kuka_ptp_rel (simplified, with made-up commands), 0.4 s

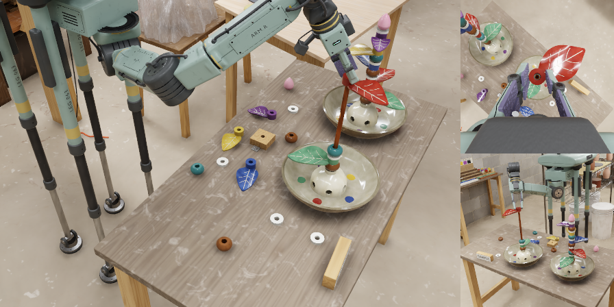R joints 31 104 -58 70 92 -94 3, 864 115 391, 38 33 -86, 66 -75 0, 31. Torso joints 592. Base. Camera 1155 -851 998, -40 63 -67, 84 55 0

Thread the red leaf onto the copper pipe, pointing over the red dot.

PTP_REL {A1 0.86, A2 -1.74, A3 -0.46, A4 2.40, A5 -0.73, A6 0.98, A7 0.74}
GRIP(21.6)
